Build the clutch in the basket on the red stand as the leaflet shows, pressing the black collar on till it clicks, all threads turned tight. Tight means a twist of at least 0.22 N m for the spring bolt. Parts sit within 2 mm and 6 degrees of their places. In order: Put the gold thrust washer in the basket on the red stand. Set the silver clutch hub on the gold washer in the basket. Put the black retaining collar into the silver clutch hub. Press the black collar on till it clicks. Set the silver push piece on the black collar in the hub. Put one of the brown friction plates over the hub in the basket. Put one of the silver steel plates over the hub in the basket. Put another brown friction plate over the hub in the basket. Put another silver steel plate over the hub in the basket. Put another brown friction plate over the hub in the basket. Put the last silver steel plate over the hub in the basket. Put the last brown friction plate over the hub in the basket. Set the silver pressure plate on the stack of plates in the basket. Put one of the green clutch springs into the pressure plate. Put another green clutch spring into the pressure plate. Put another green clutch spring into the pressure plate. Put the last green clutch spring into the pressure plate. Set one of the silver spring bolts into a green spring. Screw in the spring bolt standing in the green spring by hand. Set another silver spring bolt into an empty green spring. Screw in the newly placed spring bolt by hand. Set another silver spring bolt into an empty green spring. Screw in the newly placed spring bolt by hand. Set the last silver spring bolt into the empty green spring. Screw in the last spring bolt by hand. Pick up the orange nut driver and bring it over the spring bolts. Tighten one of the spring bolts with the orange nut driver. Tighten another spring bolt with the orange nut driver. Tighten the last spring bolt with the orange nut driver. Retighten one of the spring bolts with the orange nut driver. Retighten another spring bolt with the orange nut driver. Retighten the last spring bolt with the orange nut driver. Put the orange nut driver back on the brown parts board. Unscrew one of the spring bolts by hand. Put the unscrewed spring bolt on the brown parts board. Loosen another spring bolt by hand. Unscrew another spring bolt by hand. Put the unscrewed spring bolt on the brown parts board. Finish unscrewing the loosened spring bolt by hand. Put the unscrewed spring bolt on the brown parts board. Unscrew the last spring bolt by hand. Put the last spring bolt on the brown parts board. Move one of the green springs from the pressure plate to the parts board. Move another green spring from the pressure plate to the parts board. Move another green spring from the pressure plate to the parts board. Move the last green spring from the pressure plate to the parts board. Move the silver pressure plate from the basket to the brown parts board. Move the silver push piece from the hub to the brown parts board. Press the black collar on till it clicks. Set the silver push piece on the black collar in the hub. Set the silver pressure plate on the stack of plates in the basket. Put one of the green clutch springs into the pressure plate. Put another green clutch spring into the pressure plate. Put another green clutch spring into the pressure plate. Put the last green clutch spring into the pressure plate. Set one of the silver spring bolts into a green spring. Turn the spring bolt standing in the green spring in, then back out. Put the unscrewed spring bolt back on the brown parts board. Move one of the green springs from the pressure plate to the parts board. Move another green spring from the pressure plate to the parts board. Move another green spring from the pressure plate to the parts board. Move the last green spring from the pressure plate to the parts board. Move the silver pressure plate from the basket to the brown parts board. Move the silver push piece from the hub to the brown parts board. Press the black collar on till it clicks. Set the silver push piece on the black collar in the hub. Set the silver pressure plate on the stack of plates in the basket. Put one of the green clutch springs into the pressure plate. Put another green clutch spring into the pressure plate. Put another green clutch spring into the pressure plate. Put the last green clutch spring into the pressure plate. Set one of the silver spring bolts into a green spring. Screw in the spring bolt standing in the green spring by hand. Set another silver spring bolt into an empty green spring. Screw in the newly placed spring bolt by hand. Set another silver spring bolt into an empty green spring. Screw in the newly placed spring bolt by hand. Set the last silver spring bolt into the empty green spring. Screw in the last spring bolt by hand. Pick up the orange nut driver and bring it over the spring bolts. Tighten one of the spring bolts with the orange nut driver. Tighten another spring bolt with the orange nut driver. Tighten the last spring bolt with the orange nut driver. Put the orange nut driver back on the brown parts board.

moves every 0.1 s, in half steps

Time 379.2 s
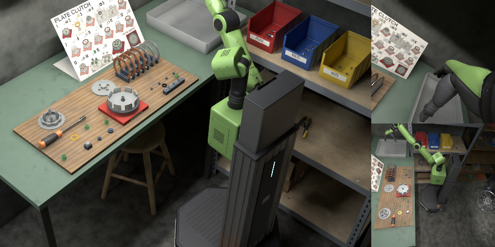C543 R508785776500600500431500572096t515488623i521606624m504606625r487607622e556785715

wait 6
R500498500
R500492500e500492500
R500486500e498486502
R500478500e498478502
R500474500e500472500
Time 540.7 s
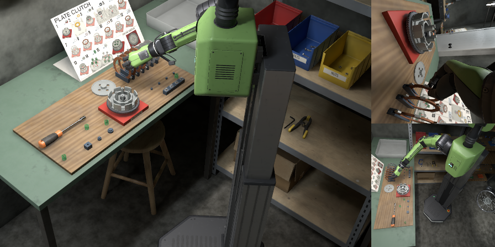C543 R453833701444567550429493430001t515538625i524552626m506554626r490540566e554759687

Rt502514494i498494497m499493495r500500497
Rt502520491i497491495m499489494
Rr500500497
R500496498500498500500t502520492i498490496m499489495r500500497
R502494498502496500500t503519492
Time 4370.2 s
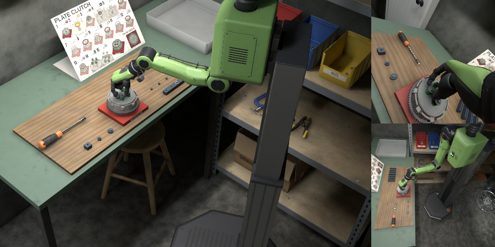C543 R451831650501600504403500523003t502534625i529561625m506545576r490541568e545790629

Rt500504500i499497500
Rt503506499i497495499
Rt505507499i495494498
Rt505504500i496496499
Rt505503500
hold
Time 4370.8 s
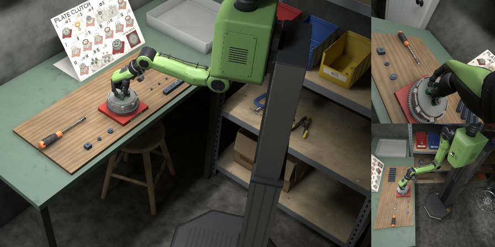C543 R451831651501600504403500522000t504538625i525557625m506545576r490541568e545790629

hold
Rt504503500
Ri499497499
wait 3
Ri499496499
Rt501501499i501499499
Rt498498500i503502500
Rt497497500i503504500
Rt500495500i500505500
Rt506494500i495506500
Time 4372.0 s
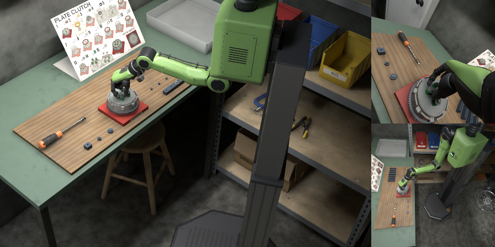C543 R451831651501600504403500522002t502535625i528561625m506545576r490541568e545790629

Rt510493500i490506500
Rt511495500i490504500
Rt499501500i500499500
Rt503498499i497500500m500499498r500499498
Rt503498499i497500500
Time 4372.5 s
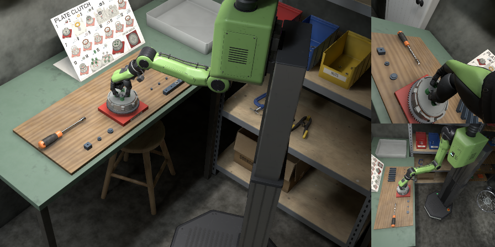C543 R451831651501600504403500522009t510530625i520565625m506544576r490541568e545790629

Rt505507499
Rt502505500i498497500
hold
Rt500498500i500496500
Ri500496500
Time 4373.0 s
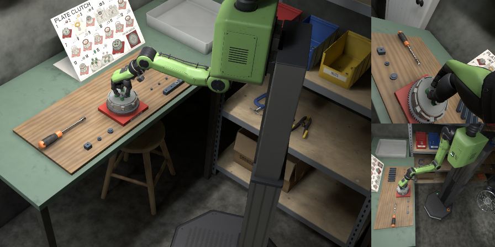C543 R451831651501600504403500522007t515532625i515563625m506544574r490540566e545790629

Ri500496500
Rt500504499i500498499
Rt501506499i501497499m500500497r500500497
Rt501506499
Ri501496499m500500497r500500497
Ri500496499m500500497r500501497
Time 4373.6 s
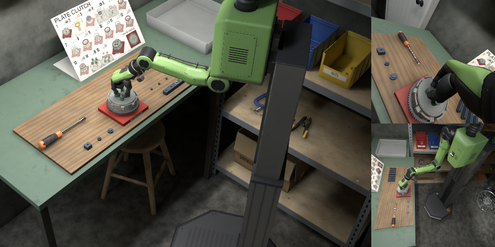C543 R451831651501600504403500522005t515533624i516562625m506544572r490540563e545790629

Rm500500497
Rt500504499
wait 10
Rt500502499i500498499m500500501r500500501
Rt500496500i500504500m500500502r500500502
Rt499495500i501505500m500500503r500500503
Rt494497500i505503500m500500503r500500503
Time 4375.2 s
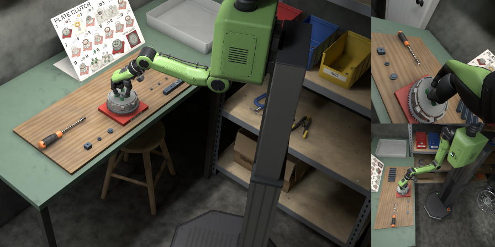C543 R451831651501600504403500522009t514530624i516564625m506544571r490541563e545790629

Rt490501500i510499500m500500503
Rt488506500i512495500r500500502
Rt491507500i508493500m500501502
Rt497507500i502493500r500500502
Rt502507499i497493499
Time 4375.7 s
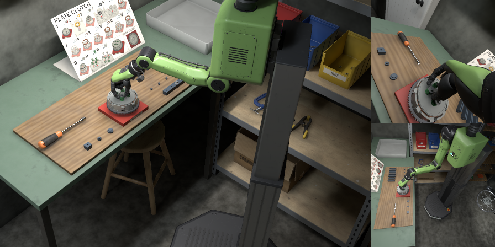C543 R451831650501600504403500522002t502535625i529559625m506544575r490541566e545790629

Rt505507499i496493499m500500501
Ri497496499
Rt505502500
Ri498497499m500500501r500500501
Rt505502500i497498499
Rt505502500
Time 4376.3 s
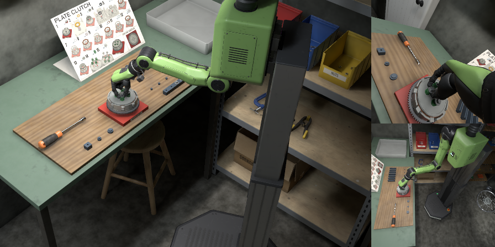C543 R451831651501600504403500522000t505538624i525557626m506544576r490541568e545790629

Rt506502500i497498499
Ri497498498
Rt507502499i497497498
hold
Rt502497500i499502500
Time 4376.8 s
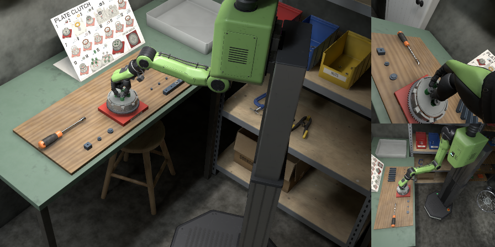C543 R451831651501600504403500522000t508536624i521559625m506544576r490541568e545790629

Rt500494500i501505500
Ri502505500
Rt497497500i503503500
Rt495501500i505499500
Rt494503500i506497500
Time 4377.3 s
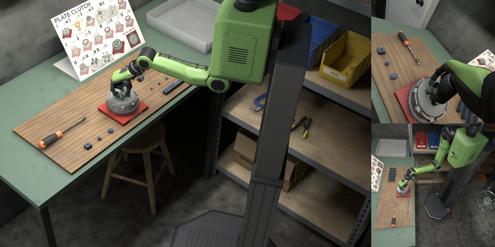C543 R451831651501600504403500522008t505531624i524564625m506544576r490541568e545790629

Rt494505500i505496500
Rt498505500i502495500
Rt502506500i498494500
Rt505507499i496493499
Rt506505500i496495499
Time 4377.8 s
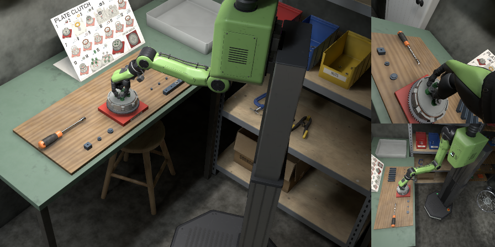C543 R451831651501600504403500523000t503538624i527556625m506544576r490541568e545790629

hold
Rt504503500
Ri498497499
Rt504502500
Ri498498499
Rt505502500i498498499
hold
Ri498497499
Rt501499500i500501500
Rt499497500i501503500
Rt498496500i503504500
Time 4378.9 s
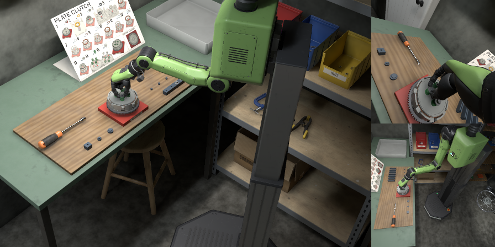C543 R451831650501600504403500522001t504536625i524559625m506544576r490541568e545790629

Rt498497500
Rt497499500i503501500
Rt497501500i503499500
Rt497502500i502498500
Rt499503500i501497500
